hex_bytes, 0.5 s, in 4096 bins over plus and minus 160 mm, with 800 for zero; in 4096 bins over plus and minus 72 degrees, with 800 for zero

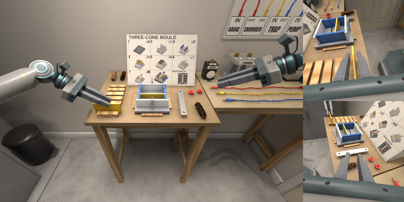R 285 284 451, -74 57 34, 42 0 91, 24. L -198 381 442, 82 58 0, 0 0 -100, 21. Base. Head 0 40. Camera 459, 0 65 76, 100 0 0

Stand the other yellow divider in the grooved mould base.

800800800800800800D0B732800896800800800D5C800800800800800
